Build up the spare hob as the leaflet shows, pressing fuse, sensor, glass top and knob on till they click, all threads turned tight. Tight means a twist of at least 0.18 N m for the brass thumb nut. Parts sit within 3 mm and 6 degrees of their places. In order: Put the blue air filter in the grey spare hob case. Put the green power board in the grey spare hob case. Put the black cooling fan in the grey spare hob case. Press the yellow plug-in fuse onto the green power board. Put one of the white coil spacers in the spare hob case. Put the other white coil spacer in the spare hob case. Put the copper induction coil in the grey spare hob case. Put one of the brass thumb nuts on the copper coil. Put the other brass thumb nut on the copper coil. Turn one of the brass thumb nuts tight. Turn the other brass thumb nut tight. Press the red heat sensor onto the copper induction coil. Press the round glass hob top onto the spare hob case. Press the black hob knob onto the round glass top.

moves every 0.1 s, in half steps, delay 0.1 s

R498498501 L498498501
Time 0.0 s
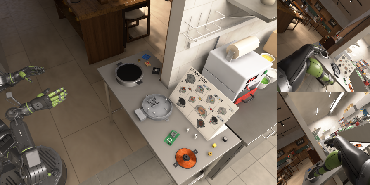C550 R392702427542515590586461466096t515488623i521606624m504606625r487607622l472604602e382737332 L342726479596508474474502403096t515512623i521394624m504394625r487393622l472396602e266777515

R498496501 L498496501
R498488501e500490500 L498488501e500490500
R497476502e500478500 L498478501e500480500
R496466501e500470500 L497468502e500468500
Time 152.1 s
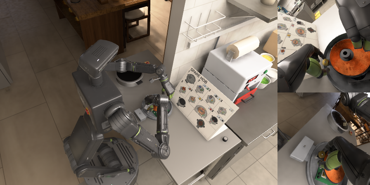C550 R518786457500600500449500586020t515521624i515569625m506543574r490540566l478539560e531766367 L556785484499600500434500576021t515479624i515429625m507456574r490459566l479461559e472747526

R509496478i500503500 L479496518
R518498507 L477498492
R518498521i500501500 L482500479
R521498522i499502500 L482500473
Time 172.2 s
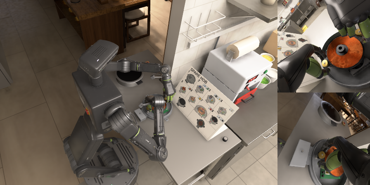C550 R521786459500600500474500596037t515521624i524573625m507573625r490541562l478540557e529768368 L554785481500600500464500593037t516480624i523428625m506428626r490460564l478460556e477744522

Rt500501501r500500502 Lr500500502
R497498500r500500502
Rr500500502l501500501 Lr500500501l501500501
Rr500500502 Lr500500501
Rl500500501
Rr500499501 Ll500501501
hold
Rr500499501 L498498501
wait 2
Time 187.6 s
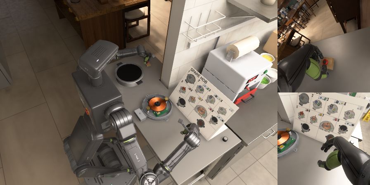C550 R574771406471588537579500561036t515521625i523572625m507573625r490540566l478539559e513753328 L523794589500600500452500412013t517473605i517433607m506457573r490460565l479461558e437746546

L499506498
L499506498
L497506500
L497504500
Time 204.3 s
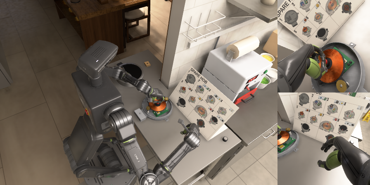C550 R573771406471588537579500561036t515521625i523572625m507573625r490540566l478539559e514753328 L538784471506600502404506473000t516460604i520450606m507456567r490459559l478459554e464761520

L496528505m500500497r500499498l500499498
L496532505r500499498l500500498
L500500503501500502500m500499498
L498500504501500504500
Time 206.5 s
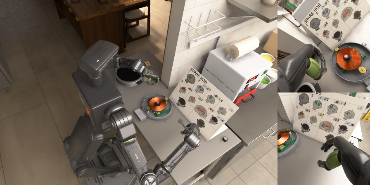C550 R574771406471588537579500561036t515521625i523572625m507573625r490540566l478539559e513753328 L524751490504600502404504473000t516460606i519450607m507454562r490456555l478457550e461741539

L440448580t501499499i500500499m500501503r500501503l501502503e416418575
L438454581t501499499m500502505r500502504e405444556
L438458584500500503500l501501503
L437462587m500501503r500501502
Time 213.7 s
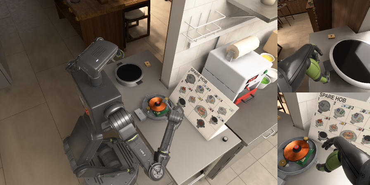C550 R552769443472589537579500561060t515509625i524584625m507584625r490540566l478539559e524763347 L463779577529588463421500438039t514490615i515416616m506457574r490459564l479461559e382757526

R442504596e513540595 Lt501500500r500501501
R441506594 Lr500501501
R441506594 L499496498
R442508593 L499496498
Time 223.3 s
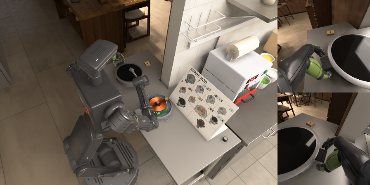C550 R506788521471588537579500562060t515509625i524584625m507584625r490540566l478539559e521767416 L463786576529588463421500438061t515489625i523412626m506413625r490460566l479461559e383760523

Lt500501500i500504500m500503500
Lt500495500m500502500
Rt500504500i500495500m500495500 Lt500496500i500505500m500505500
Li500505500
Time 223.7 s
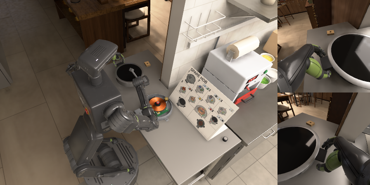C550 R506788521471588537579500561058t515510625i524583626m507583625r490540566l478539559e521767416 L463787576529588463421500438053t515486625i523418626m506418625r490460566l479461559e383760523

Rt500505500i500495500m500495500 Lt500497500i500505500m500505500
Rt500504500i500495500m500495500 Lt500496500i500505500m500505500
Rt500504500i500495500m500495500 Li500505500m500505500
Rt500504500i500499500m500495500 Lt500501500i500501500m500505500
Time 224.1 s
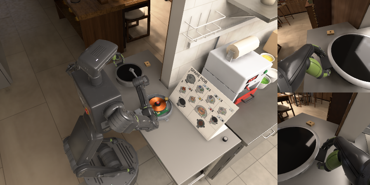C550 R506788521471588537579500561046t515515625i524577626m507576625r490540566l478539559e521767416 L464787576529588463421500438045t515484625i524423626m506424626r490460566l479461559e383760523

Rt500499500i500501500m500495500 Lt500495499i500502499m500502499
Rt500501500i500498500m500499500 Lt501485497i500506499m500505498r500500498l500500498
Rt501510498i500494499m499496499r500500499l501500499 Lt502476495i499510498m500508497r500500497
Rt501520496i499490498m499493497r500500497l501500497 Lt502477495i499511498m500510497l501500497
Rt502524495i499488498m499490497 Lt502477495i499513498m500511497r500500497
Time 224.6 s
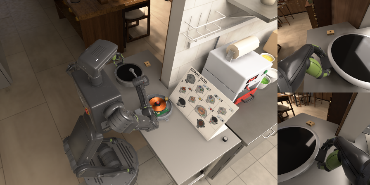C550 R506788521471588537579500562043t515516624i524575625m506574625r490540566l479539559e521767416 L463787576529588463421500438042t515481624i524424625m506425625r490460563l479461558e383760523

Rm500491497r500500497 Lr500500497l501499498
Rt502523495i499486497m500490497r500500497l500500498 Ll500500498
Rr500500497l500500498 Lr500500497l500500498
Rr500500497l501501498
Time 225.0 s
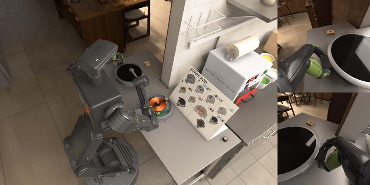C550 R506788521470588537579501561041t515518624i524575625m506572625r490540561l479540555e521767416 L464787576529588463421500438042t515482624i524424625m506426625r490460560l479461555e383760523

Rr500500497l501501498 Lr500499497l500499498
hold
R500488497r500501498l500500498 L500488497
R501474494 L500474497r500499499l500499498
R505460486 L507460490502502499500
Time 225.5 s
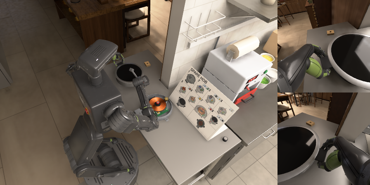C550 R506787521470588537579501561041t515518624i524575625m506571625r491540558l479540553e521767416 L464786576529588463421500438041t515482624i524424625m506426625r490459557l478460552e383759523

R514452472502502499500t501524495r499501499l500501499 L519450476500504500500
R526448455500504500500 L534446462500504500500r499499499
R534444442500506500500 L547444452500506500500
R538446434500506500500r500501499l500501499 L552446446500508500500
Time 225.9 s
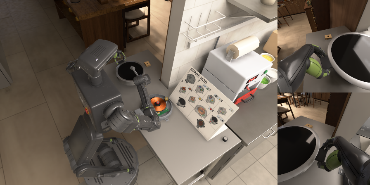C550 R510777514472588538580500560040t515518624i524575625m506571625r490541557l479541551e526765412 L469776571528588462420500440041t515482624i524424625m506427625r490458556l478459551e383757526

R540450433500508500500e534488462 L555450444500508500500
R540456433498508501500e534486462 L555456444500508500500
R538462437497506500500 L552462446500508500500
R534472442499504498500 L546468451498506501500
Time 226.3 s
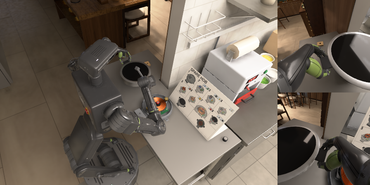C550 R519768500474588540584501554040t514518624i524575625m506571625r490542556l478542551e533763403 L481767559525588461417500445041t515482624i524424625m506427625r490458556l478459551e387754532

R531478447500504500500 L539476456500504500500
R525488456 L533488460500504500500
R521500464 L526500468
R513506478 L516504478
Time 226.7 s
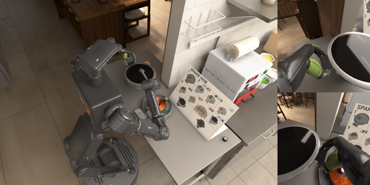C550 R525765491475588540585501552040t514518624i524575625m506571625r490542556l478542551e535763395 L489764550524588460415499447041t515482624i524424625m506427625r490458556l478459551e391753535

hold
R499498496
L499496498500502500500
hold
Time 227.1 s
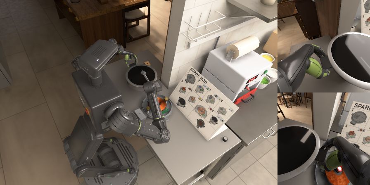C550 R526766489474588540585501552040t514518624i524575625m506571625r490542556l478542551e535764393 L490765549524588460415499447041t515482624i524424625m506427625r490458556l478459551e392754535

hold
B499497500
B498488500
B496474500
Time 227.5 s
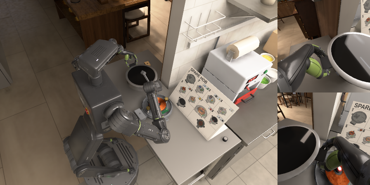C550 R527766488475588540585501552040t514518624i524575625m506571625r490542556l478542551e536764391 L491765548524588459415499448041t515482624i524424625m506427625r490458556l478459551e393753533

B493461500
B491450500
B490443500
Ri498486498m501493498r500501500 B489439500
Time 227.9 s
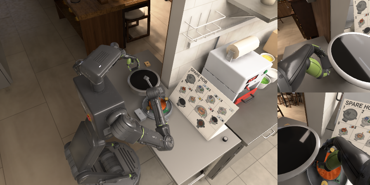C550 R533766471474588540585501552040t514518624i524575625m506571625r490542556l478542551e543764371 L497764531524588459415499448041t515482624i524424625m506427625r490458556l478459551e400753514

Lt503476495i498513498r500499500 B489439499
B489441499
B491447500
B492455500
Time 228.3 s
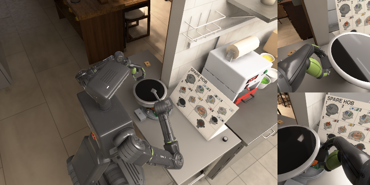C550 R543766446475588540585501552041t515518624i524575625m506571625r490543556l478542551e552764348 L507764506523588459414499448041t515481624i524424625m506427625r490457556l478459551e409753490

B494466500
R497496502499500498500 B496480500
hold
hold
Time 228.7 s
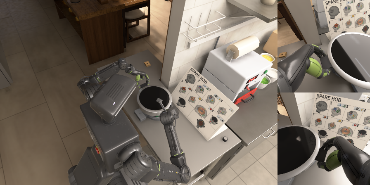C550 R548766433475588540586501552041t515518624i524575626m506571625r490543556l478542551e555763339 L512764493523589460414499448041t515481624i524424625m506427625r490457556l478459551e413753481

R495498506
hold
hold
hold
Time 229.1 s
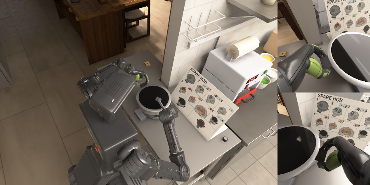C550 R547766436475588540586501552041t515518624i524575626m506571625r490543556l478542551e555764339 L511765496524588459415499448041t515481624i524424625m506427625r490457556l478459551e412753482

hold
hold
hold
hold
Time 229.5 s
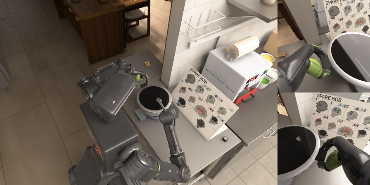C550 R547766435475588540586501552041t515518624i524575626m506571625r490543556l478542551e555764339 L511764495523588459414499448041t515481624i524424625m506427625r490457556l478459551e412753481

R510500503 L510500503
R520508507 L519506508
R527522512 L525518514
R526532515 L526532515
